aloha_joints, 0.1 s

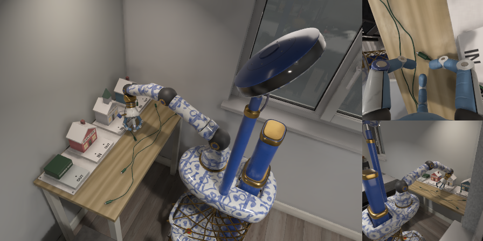R joints 1 63 -13 57 28 88 28, 579 6 54, -36 35 -87, 60 -62 -50, 30, tips 0 -23 133, 20 11 132, -20 12 132. Torso joints 515. Base. Camera -133 962 1277, 29 -67 -68, -88 -47 9
[0.026, 1.096, -0.227, 1.002, 0.483, 1.530, 0.481, 0.21, 0.000, -0.023, 0.133, 0.020, 0.011, 0.132, -0.020, 0.012, 0.132, 0.515, 0.000, 0.000, 0.000]

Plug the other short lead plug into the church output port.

[-0.039, 0.998, -0.265, 1.184, 0.479, 1.359, 0.532, 0.21, 0.000, -0.022, 0.134, 0.020, 0.011, 0.132, -0.020, 0.012, 0.133, 0.515, 0.000, 0.000, 0.000]
